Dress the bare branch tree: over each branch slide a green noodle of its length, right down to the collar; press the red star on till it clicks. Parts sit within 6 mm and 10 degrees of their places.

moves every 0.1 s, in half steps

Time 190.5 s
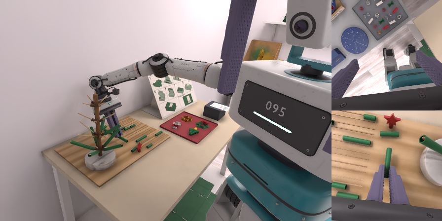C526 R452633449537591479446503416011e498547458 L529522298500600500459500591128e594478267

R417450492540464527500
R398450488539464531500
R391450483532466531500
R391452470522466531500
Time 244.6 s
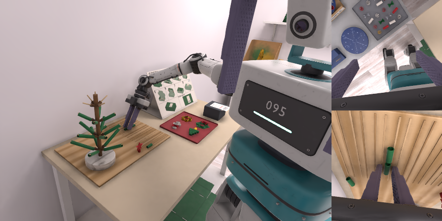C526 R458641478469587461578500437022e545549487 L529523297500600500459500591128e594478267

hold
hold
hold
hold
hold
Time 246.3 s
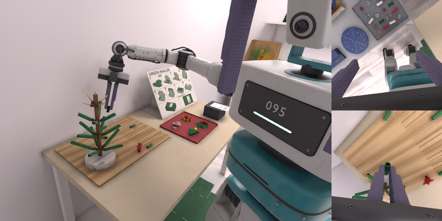C526 R441599451484597481597518513011e526545481 L529522297500600500459500591128e594478267

R459420441522440501500
R462420440521442498500
R464420437520444497500e417464427
R465422433520446497500
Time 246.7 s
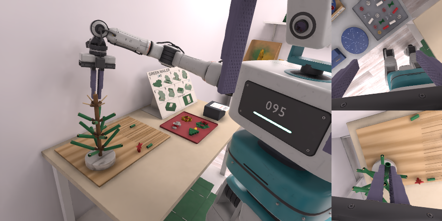C526 R432581437493599490582512556011e507540468 L529523297500600500459500591128e594478267

R468428432519450494500
R475438435516454492500
R486460448510468493500
R496480465507482497500
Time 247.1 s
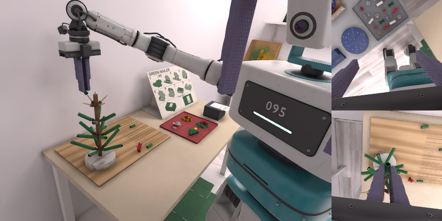C526 R428569424500600499562500578011e494531449 L529523297500600500459500591128e594478267

R499492484503490500500
R501498496
hold
hold
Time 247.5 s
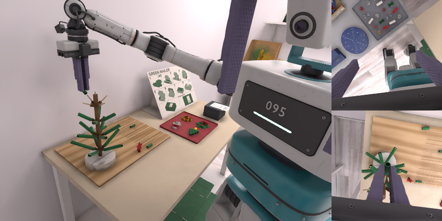C526 R428569423500600500560500580011e493530447 L529523297500600500459500591128e594478267

R506506495
R514510491498502499500
R514510491
R514508491
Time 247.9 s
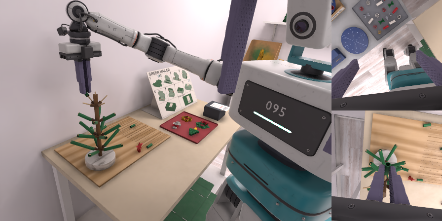C526 R430570421500600500561500580011e494531449 L529522297500600500459500591128e594478267

R517512487
R518514486
R518514486
R515510489500500500511
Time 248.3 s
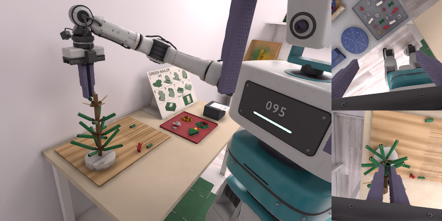C526 R434573418500600500561500580011e495533452 L529523297500600500459500591128e594478267

R509506494
R504502498
hold
hold
hold
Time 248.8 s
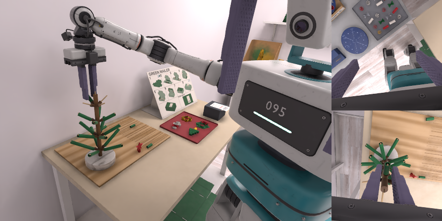C526 R435574418500600500561500580022e496534453 L529523297500600500459500591128e594478267

R500490500
R502480504500502500500e504482501
R512472524495514504500e520486527
R525476550490528507500e544500559
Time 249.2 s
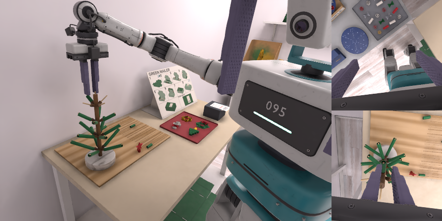C526 R437569421498600497566503575022e497531455 L529523297500600500459500591128e594478267

R537508571483542510500
R542542582480552508500
R540566584479554505500
R536576580479556502500
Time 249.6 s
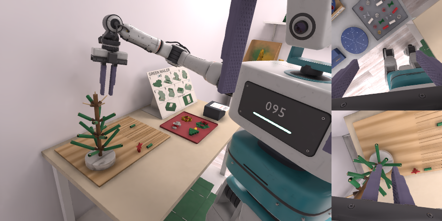C526 R445577437490599487586516548022e515540474 L529522298500600500459500591128e593478267

R532580578478556499500
R530582578480556498500
R528584580478556496500
R530584578476556495500
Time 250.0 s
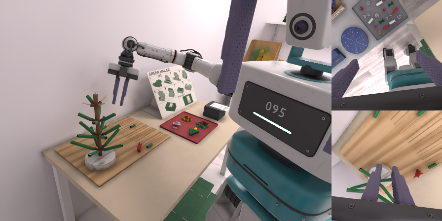C526 R452595454483596476598519504022e535547485 L529522297500600500459500591128e593478267

R528582580477554494500
R528580580477552494500
R530580581475550494500
R530580581475546494500
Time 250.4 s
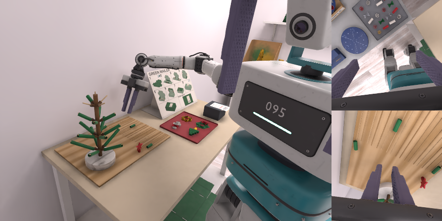C526 R459616474475591466590509458022e550550488 L529523297500600500459500591128e593478267

R529580576477538494500
R526578563481530496500e516524499
R518564540487520498500
R507546517496510499500
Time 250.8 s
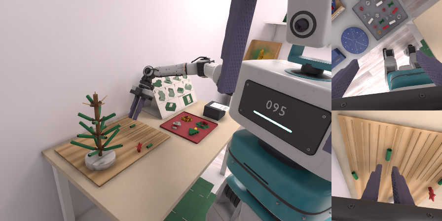C526 R464630485470587460581500441022e553554488 L529522298500600500459500591128e594477267

R503524507
hold
R500500500
R500500500500500500500
hold
R500502500
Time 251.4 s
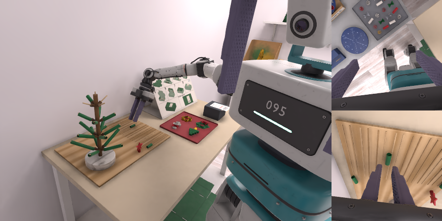C526 R464633486470587460580500440022e553554488 L529523297500600500459500591128e594477267

R501512498
R501524498
R500530500
R500528500
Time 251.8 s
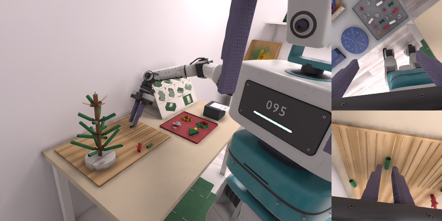C526 R465637486470587460580500440022e552555488 L529523297500600500459500591128e594477267

R500520500
R500512500
hold
R500502500
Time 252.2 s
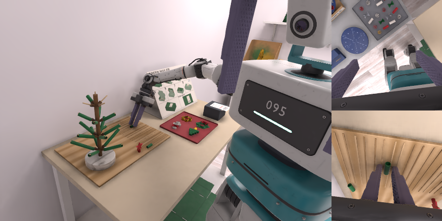C526 R464641486470587460580500440022e551555488 L529523297500600500459500591128e594477267

R500500500500500500478
hold
hold
hold
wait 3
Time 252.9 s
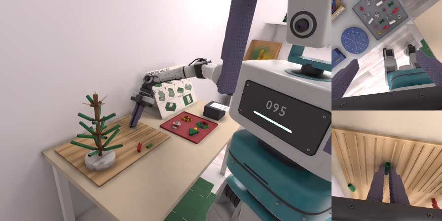C526 R464641486470587460580500440011e551555488 L529523297500600500459500591128e594477267

hold
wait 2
R500492500
R501480498
R500456490503500500500
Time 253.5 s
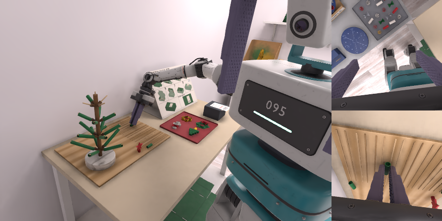C526 R464637485470587461580500440011e551555488 L529523297500600500459500591128e594477267

R496432478506500499500e521484505
R493422458511498498500e519484504
R489422440515498496500e508480503
R486424431518498496500e499478502
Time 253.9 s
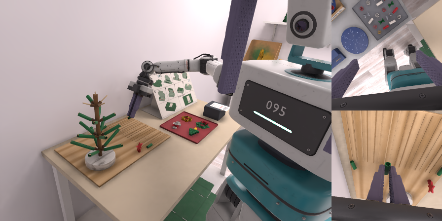C526 R462621475472591469580505441011e556550489 L529523297500600500459500591128e594477267

R487426426521498495500
R485426425520498497500
R486426428520496497500
R486424428518496496500
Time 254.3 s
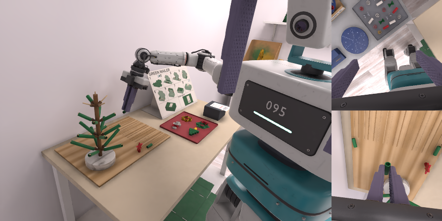C526 R459604459474595484582512444011e551546489 L529522297500600500459500591128e594478267

R487422429518498496500
R488420432521498495500
R487420433521496495500
R486420431518496496500
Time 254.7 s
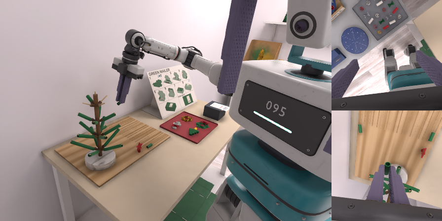C526 R456586444478597497583518448011e534544485 L529523297500600500459500591128e594478267

R486420431518498496500
R488426432519498494500
R487436436518498496500e411472435
R486456451514500498500e439472451
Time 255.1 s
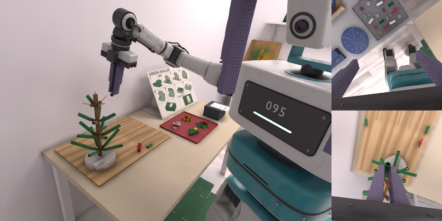C526 R453570429481598510585522451011e513540473 L529523297500600500459500591128e594478267

R489476467508500499500e465476467
R496494485e485486484
hold
hold
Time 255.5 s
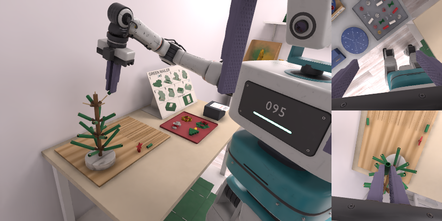C526 R452569426482597513585522452011e508537468 L529522297500600500459500591128e594478267

R500500500
hold
R498504496
R494508491
R492510487
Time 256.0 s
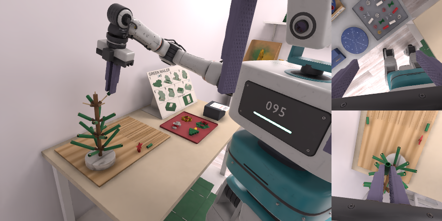C526 R452569425482597512585522452011e508537468 L529522297500600500459500591128e594478267

R491508486
R489510485
R486512482
R484514481
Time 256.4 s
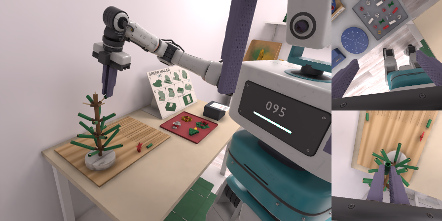C526 R449572422482598513585522452011e506537466 L529523297500600500459500591128e594478267

R487512481
R492510487500500500511
R496504495
hold
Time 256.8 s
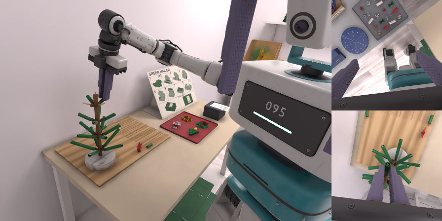C526 R447574419482598513585522452011e504537464 L529523297500600500459500591128e594478267

hold
hold
hold
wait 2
R503490500
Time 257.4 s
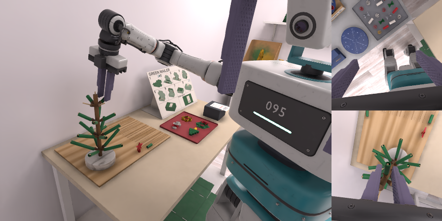C526 R447574419482598513585522452022e504537464 L529522297500600500459500591128e594478267

R508480499499500502500
R530472500492500504500
R554476507484500505500
R569512518477500508500
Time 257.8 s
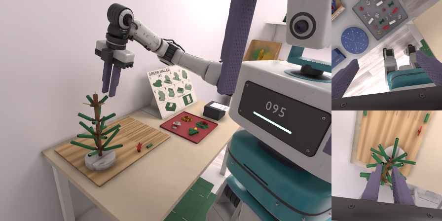C526 R453569420479598507584522451022e508537468 L529523297500600500459500591128e593478267

R573552526471500509500
R566582531474500506500
R557596534476502502500
R549602535480504500500e629528544
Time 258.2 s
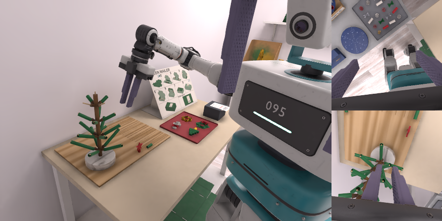C526 R468584426473596489583517446022e535545485 L529522298500600500459500591128e593478267

R546604536480502500500e626526530
R545600537480502500500e622522519
R548598540478504499500e616516507
R552596540478504499500e614516499
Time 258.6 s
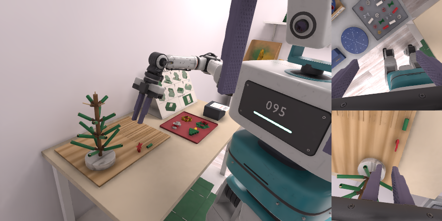C526 R478607434472593475581509442022e561550489 L529523297500600500459500591128e594478267

R553590539479502502500e604518489
R551590535482502501500e589520486
R544586527483502503500e566520484
R530568517489502502500e538516488
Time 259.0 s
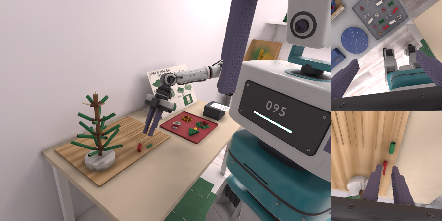C526 R489627441470587462580501440022e581554486 L529523297500600500459500591128e594478267

R514546508e514512495
R503522502
hold
R500500500
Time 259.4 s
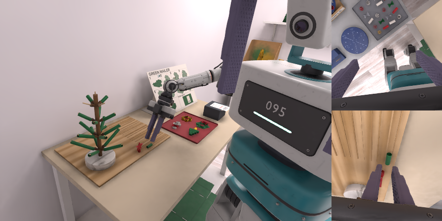C526 R490633442469587460580501440022e582556485 L529523297500600500459500591128e594478267

hold
R500502500
R500512500498500499500
R502524501
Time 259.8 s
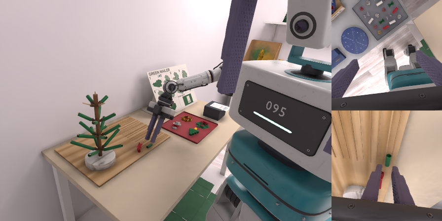C526 R491635442470587460580500440022e582556485 L529522297500600500459500591128e594478267

R500528500
R500528500
R500520500
R500512500
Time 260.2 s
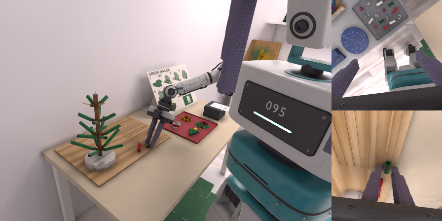C526 R491640442470587460580500440022e580557486 L529522297500600500459500591128e594478267

hold
hold
R500500500500500500478
hold
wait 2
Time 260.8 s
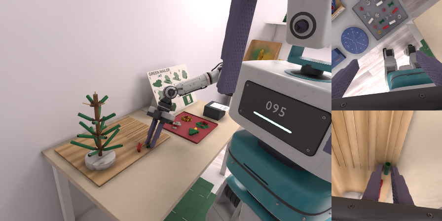C526 R491641442470587460580500440011e580557486 L529523297500600500459500591128e594478267

hold
hold
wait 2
R500490500e504504498
R498474499e504500498
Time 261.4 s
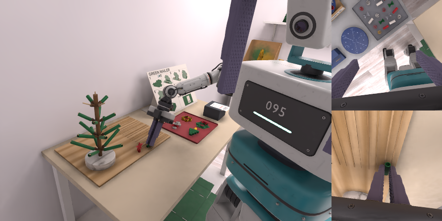C526 R491639442470587460580500440011e580557486 L529523297500600500459500591128e594478267

R493446490501506496500e496488502
R484422481501516488500e480478508
R469412465502530480500e447472516
R459412451503542472500e407476516
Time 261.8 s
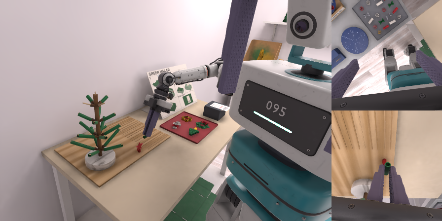C526 R486622437474590466568492427011e575553487 L529522297500600500459500591128e594478267

R454414444502552470500e387478512
R453416442501560468500e374478503
R455416440501566468500e362478489
R459416441504568471500e362482476
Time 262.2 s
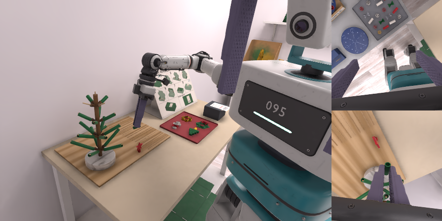C526 R476603424483596477525482405011e548548488 L529523297500600500459500591128e594478267

R458412442504570474500
R461410442506570475500
R461410442509566477500
R458410442511562481500
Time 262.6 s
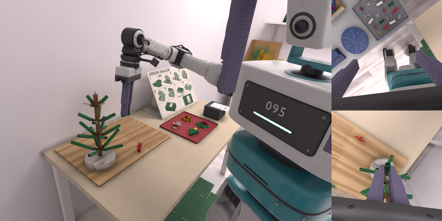C526 R467583411492599489473487405011e519542477 L529522297500600500459500591128e594478267

R454416444513558485500e397450410
R451426452514554488500e417448410
R456450468511538491500e446454428
R466476485506522495500e475468460
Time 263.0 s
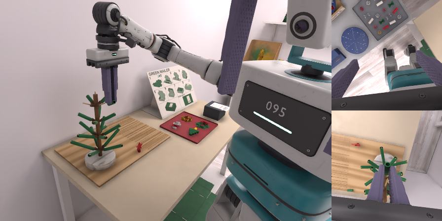C526 R458570403500600499443499418011e500532459 L529523297500600500459500591128e594478267

R481492496503510500500
R493498500
hold
hold
R495506504
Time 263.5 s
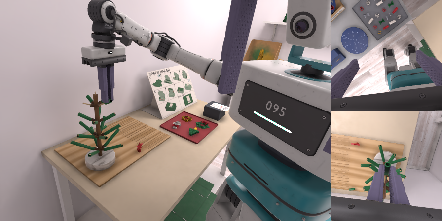C526 R455569402500600500440500420011e499530456 L529523297500600500459500591128e594478267

R489510509
R487510511
R487510511
R483512513
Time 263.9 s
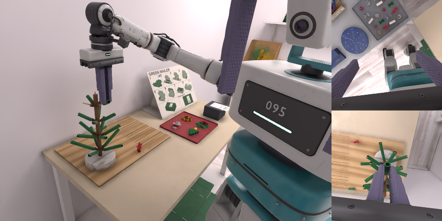C526 R453571404500600500440500420011e499531457 L529523297500600500459500591128e594478267

R481512513
R481512513
R485512511500500500511
R493508507
